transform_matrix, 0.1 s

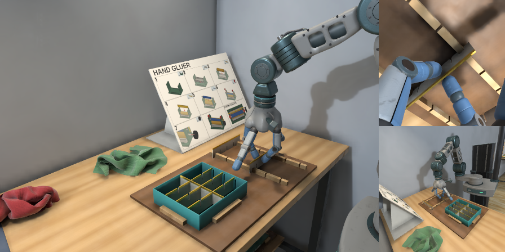R 437 -172 46, -1 0 -100, 98 -19 -1, 9, tips 0 -14 158, 124 0 138, 0 14 157, -124 0 138. Camera 156 649 497, 50 -77 -38, -84 -54 -2
matrix: 0.185 0.983 -0.005 0.437 0.983 -0.185 0.002 -0.172 0.001 -0.006 -1.000 0.046; gripper: 0.009; thumb: 0.000 -0.014 0.158; index: 0.124 0.000 0.138; middle: 0.000 0.014 0.157; ring: -0.124 0.000 0.138

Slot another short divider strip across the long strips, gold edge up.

matrix: 0.185 0.983 -0.004 0.437 0.983 -0.185 0.002 -0.172 0.001 -0.005 -1.000 0.046; gripper: 0.000; thumb: 0.000 -0.007 0.156; middle: 0.000 0.005 0.154
